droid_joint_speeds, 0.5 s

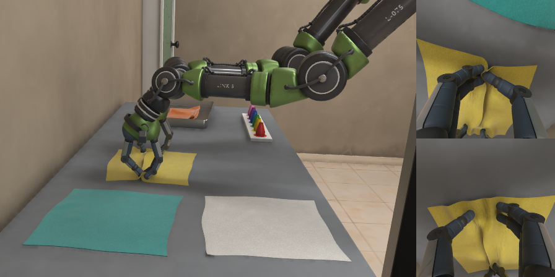R joints -11 30 61 -12 -54 -162, 700 -114 17, -2 0 -100, -100 6 2, 38, tips 0 -28 146, 12 27 146, -12 26 147. L joints -14 34 55 -14 -53 -158, 708 80 15, -3 0 -100, 100 5 -3, 0, tips 0 5 141, 12 -11 145, -12 -8 145. Torso joints 675. Base. Camera 600 1062 397, -5 -96 -28, -100 4 5

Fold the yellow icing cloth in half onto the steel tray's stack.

[0.00, -0.01, 0.05, 0.01, -0.04, -0.01, 0.68, 0.000, 0.002, 0.000, 0.000, 0.000, 0.000, 0.000, 0.000, 0.000, 0.00, -0.01, 0.03, 0.00, -0.03, 0.00, 1.00, 0.000, -0.018, -0.011, 0.000, 0.016, -0.008, 0.000, 0.015, -0.008, 0.000, 0.000, 0.000, 0.000]
